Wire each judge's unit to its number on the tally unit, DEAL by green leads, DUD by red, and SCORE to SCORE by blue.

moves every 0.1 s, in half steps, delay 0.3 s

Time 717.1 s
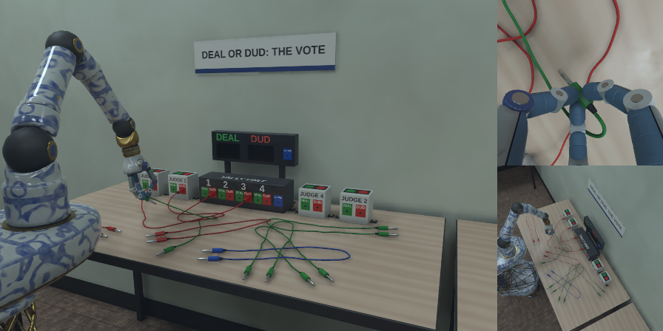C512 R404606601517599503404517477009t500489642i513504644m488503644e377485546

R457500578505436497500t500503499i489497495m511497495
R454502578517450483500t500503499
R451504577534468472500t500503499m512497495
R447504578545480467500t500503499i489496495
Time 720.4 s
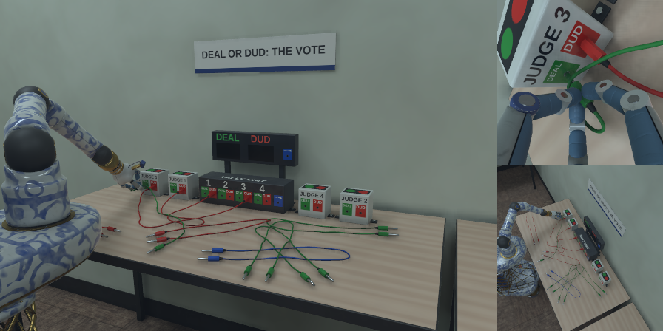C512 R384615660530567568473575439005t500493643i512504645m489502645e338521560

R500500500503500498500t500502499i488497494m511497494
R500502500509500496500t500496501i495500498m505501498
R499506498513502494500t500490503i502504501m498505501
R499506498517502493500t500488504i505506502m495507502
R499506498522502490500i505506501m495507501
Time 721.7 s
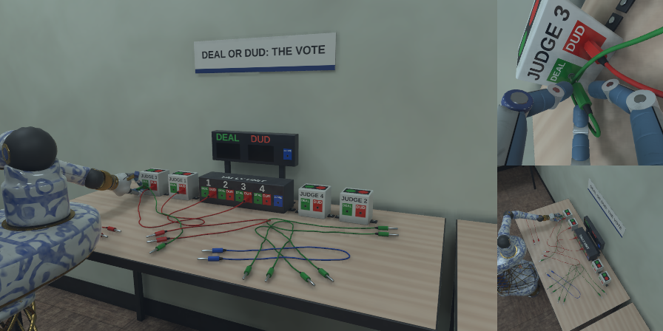C512 R384618660542533585485594470017t500484647i515508647m486509647e315568545

Ri501501500m500500501
Rt500503499i497499499m501499500
Rt500508497i491495496m507496497
Rt500512495i486492493m511494493
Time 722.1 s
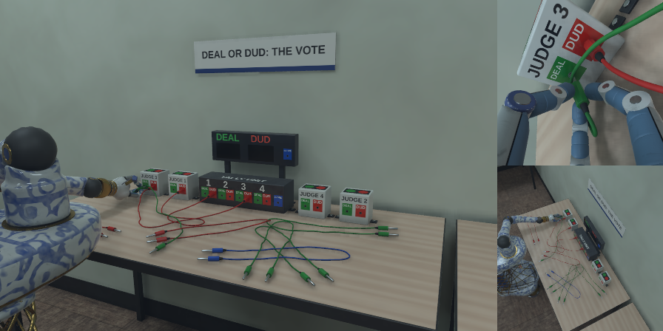C512 R384618660542528586488596475013t500484647i513507646m489506645e315573543

Rt500512494m511494493
Rt500512494m511494493
R501500502i488493493
hold
hold
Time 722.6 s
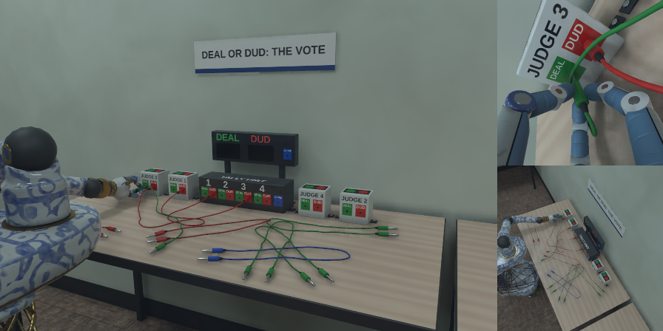C512 R384618660543527586488596475010t500486646i511507646m490505645e315573542

R501496502495500493500t500514494i485491491m513493492
R501494504493500486500t500519490i479488485m519489486
R502494506491500484500i478487485m520488486
R502498506494500487500t500519490
R505500507502500503500m520488486
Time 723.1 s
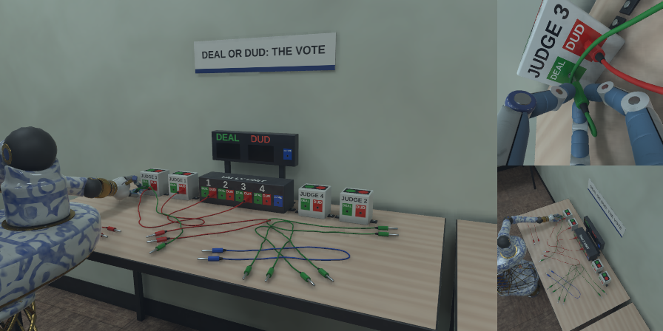C512 R384618660544528586491596474009t500487646i511507646m491506645e315573542

R505500507510500522500
R505500507515500533500
R505500507516500530500
R504500509505500507500
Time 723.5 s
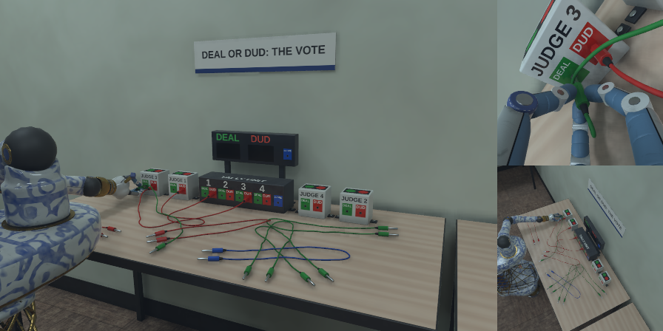C512 R384617661544528585493596472008t500488646i510508646m491506645e315573543

R504500509490500482500
R503500508484500470500
R502500506485500471500
R502500506497500492500
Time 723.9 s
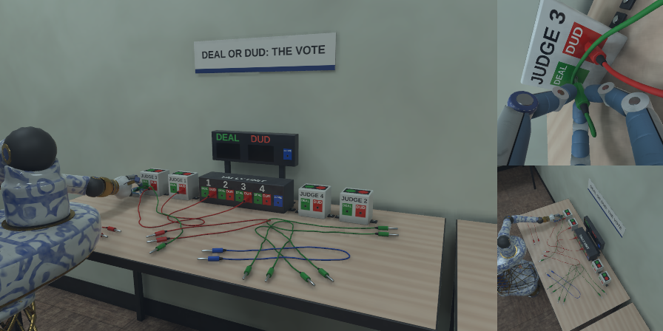C512 R385617662541527587482596478008t500488646i510508646m491506645e316572544

R503500508509500516500
R503500505510500518500
hold
hold
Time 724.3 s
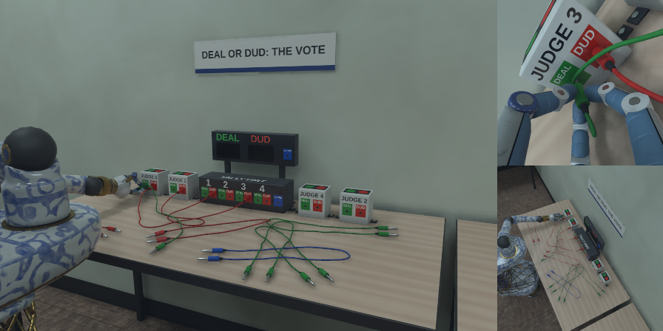C512 R385617662545527585494596473008t500488646i511508646m491506645e317573544

R504500509507500514500t500521487i475484481m524486482
R505500511511500524500t500525484i471481476m527483477
R507500514502498506500i470481475m528483476
R509500516490498482500t500525484
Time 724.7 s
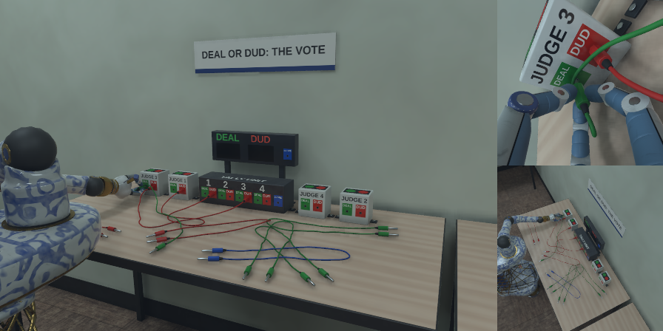C512 R385617662543527586488596476008t500488646i511508646m491506645e317573544

R507500517484500470500
R507500517485500471500
R507500514498500494500
R509500513509500516500
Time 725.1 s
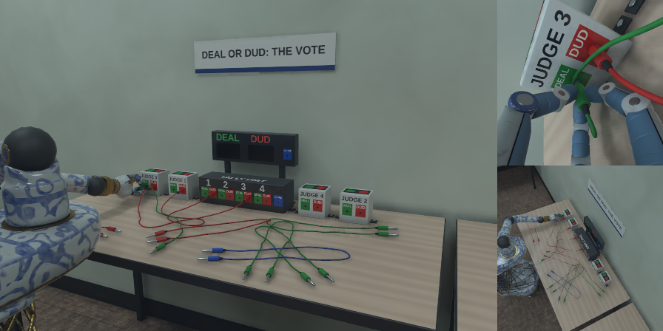C512 R386617663543528586488596475008t500489645i510508645m491506644e318573546

R510500515509500516500
R511500516
hold
hold
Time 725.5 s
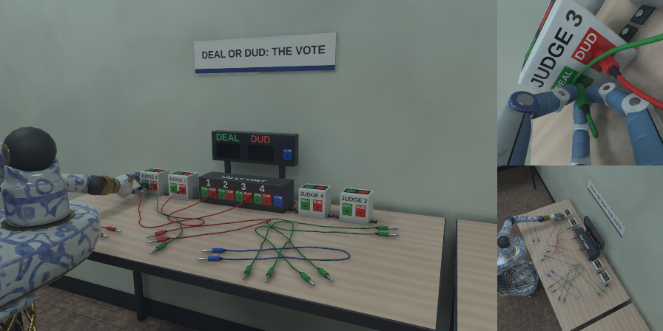C512 R386617664544528586491596474008t500489645i510509645m491507644e319573546

R503500508t500523485m527482478
R499498503t500517490i478484483m520486485
R500498500t500503497i493493495m505496496
R498498497t500493501i505500501m494503502
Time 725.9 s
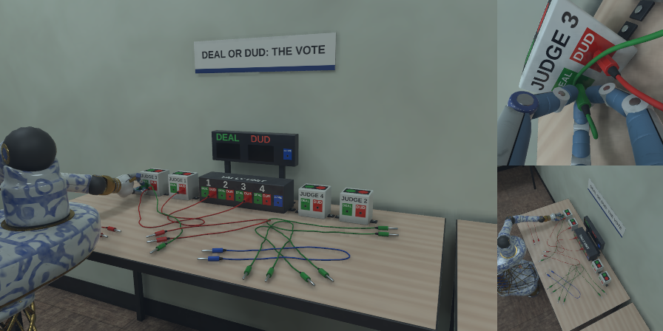C512 R387617664543528586488596475008t500489645i510509645m491506644e319573546

R491498484t500492501i507501501m492504502e486496490
R484500470503500501500e475500478
R481502465t500498501m494503502e472506471
R484504467502500499500i500500501
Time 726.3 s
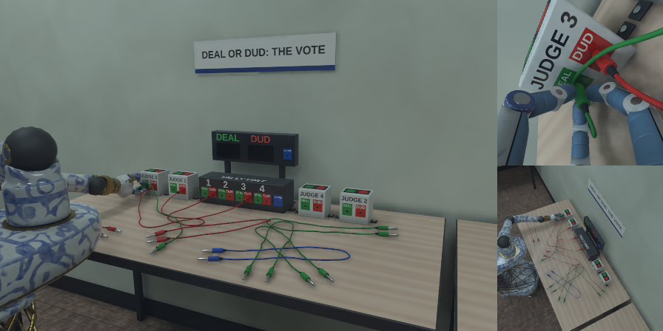C512 R386617663543527586488596475016t500484646i514509646m487507645e317572545

R491502480i499500500
Rt500501500
Rm501501501
Rt500503500i497498500m503500500
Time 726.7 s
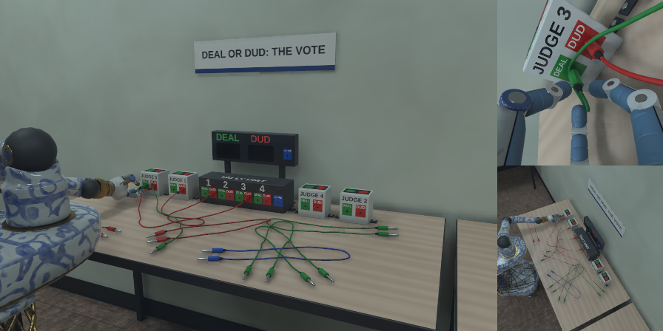C512 R382617657543526587489597477023t500481647i517509647m481509647e312574539

Rt500505500i496498500m506498499
Rt500505500i496498500m507497499
Rt500505500i495497500m506497499
Rt500504500i495497500m506497500
Rt500501499i498499499m503498498
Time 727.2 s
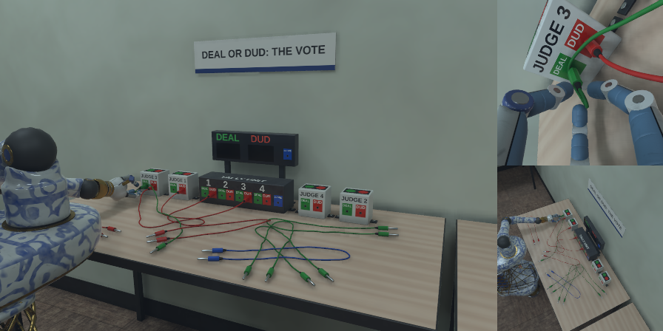C512 R382617657543526586489597477017t500485647i514508647m484509647e312574539

Rt500509496i489494494m512493494
Rt500501500i498499500m504498499
Rt500506497i491495495m509496495
Rt500513493i481489487m517491489
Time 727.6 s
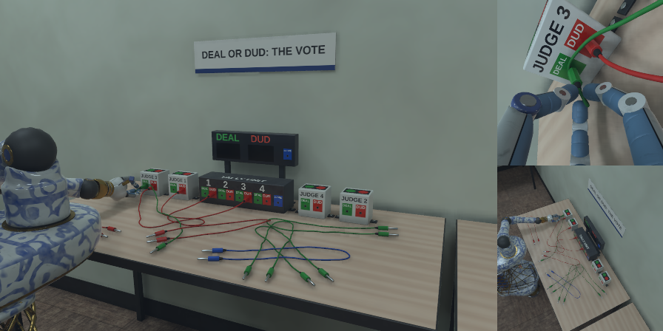C512 R382617656543526586489597477008t500489646i510506647m488506647e312574539

R501500502t500518489i476486481m523488483
R507498510t500515491i479488485m519490487
R514494520t500512493i480490487m516492489
R515496526t500510494i482491489m515493491
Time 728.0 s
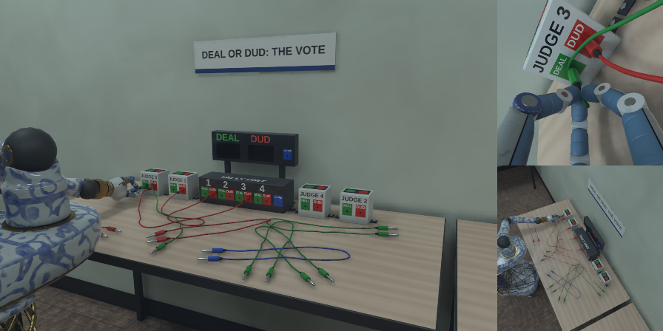C512 R383617657543526586489597477000t500493645i509505646m493503644e312574539

R516498527t500509495i483491490m514493492
R514500524t500507496i485492492m512494494
Rt500503499i491495496m507497498
R512502521t500500501i494496498m503499500
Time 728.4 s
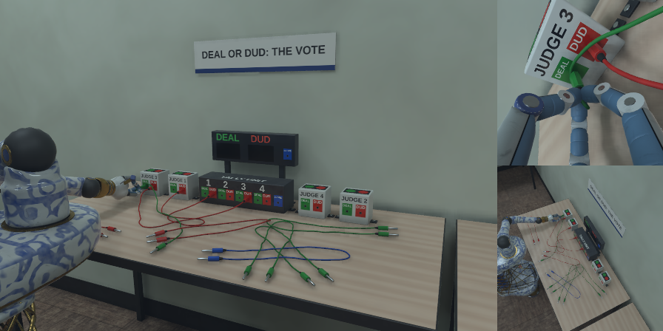C512 R384617659543526586489597476000t500495644i508505645m494503643e314573542

hold
Rt500501499
hold
hold
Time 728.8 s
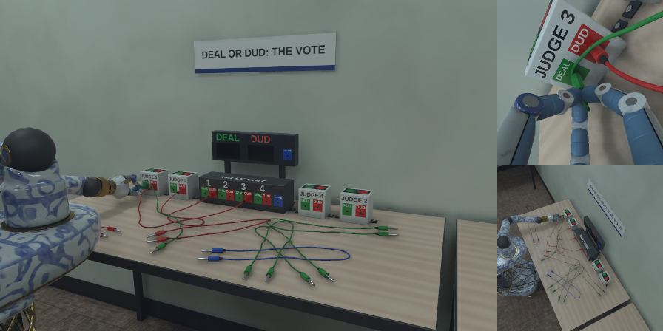C512 R384616659543526586489596476000t500494645i509505645m494503643e314573542

R510502515t500503499
R508502512
R511502516
R513502523
R514502524
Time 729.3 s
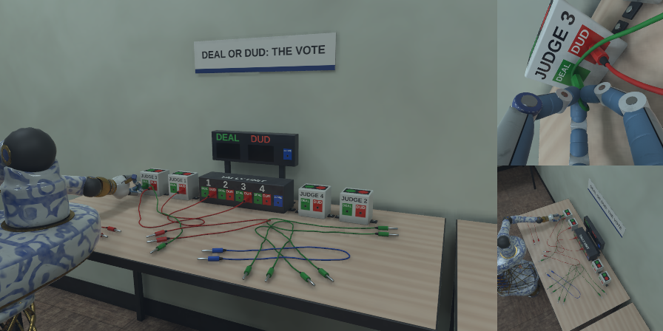C512 R384616659543526586489596476000t500492645i508504644m493502643e314573542

R513504523t500504498i493496499m507499498
R513504523t500505497i492496498m508499497
Rt500506497i491495498m509498497
Rt500506497i490495497m510497496
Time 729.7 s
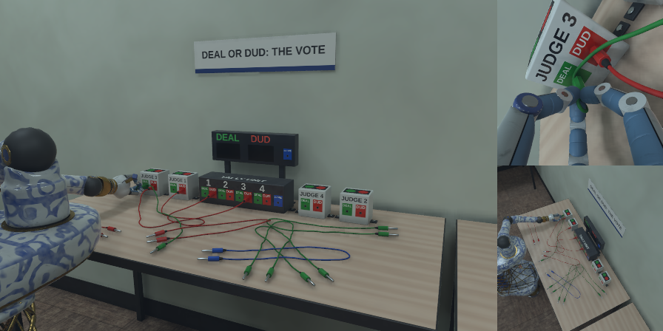C512 R385616660543526586489597476001t500492646i508504643m491502644e315573543

Rt500507496i489494496m511497495
Rt500508496i488494496m512496495
Ri487493495m513496494
Rt500509495i486492494m514495493
Rt500510494i485492493m515495492
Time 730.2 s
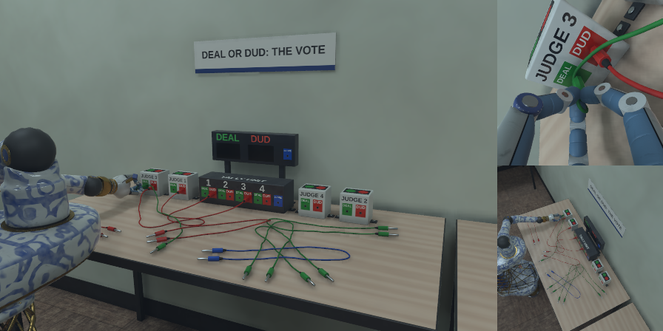C512 R385616660543526587489596476000t500493645i508504643m491502644e315573543

R509502516i484491492m516494491
R502500503t500511494m517494491
R499498498t500509495i486492493m515495492
R499498498t500500498i495497498m506500497
Rt500491501i506504502m496506501
Rt500488502i510506504m492508502
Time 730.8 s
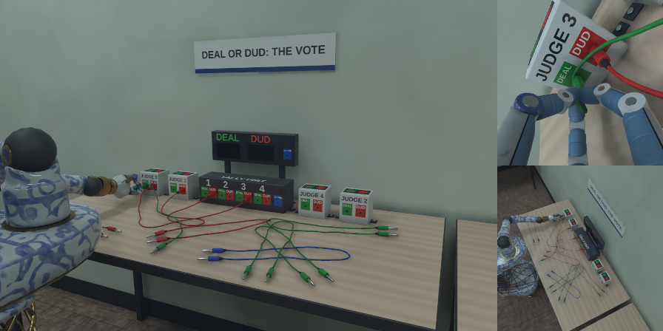C512 R385616659543526586489596476000t500493645i507504643m491501645e314572542

R497504499t500489502i512507504m491510502
R495508489t500494501m494506502
R493508486i503501501
R494504492m499503501
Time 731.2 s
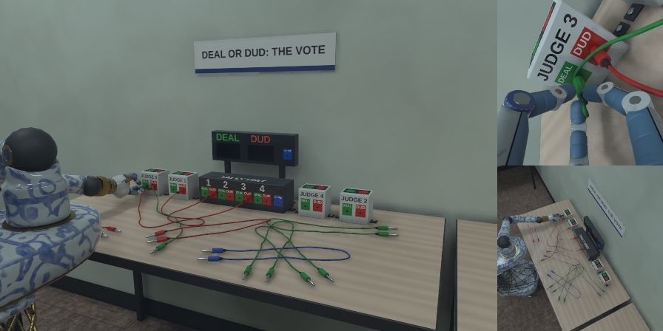C512 R384616659543526586489597477018t500482647i514508646m485507646e314573542

Rt500501500i499499500
Rm500501500
Rm501500500
Rm501499500
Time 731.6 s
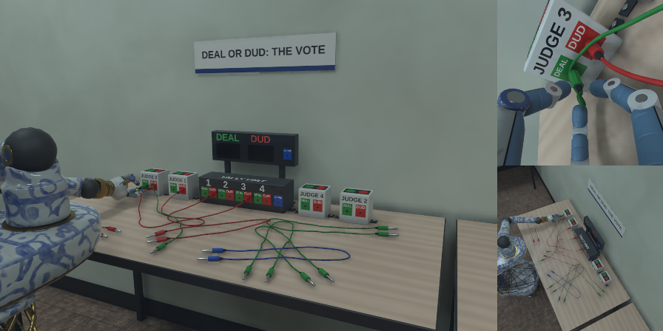C512 R383617657543526586489597477024t500481647i517510647m482510647e313574540

hold
R497500492t500498500i501501500m499500500
R493500483
R487494470
R480488458
R489480452492512506500
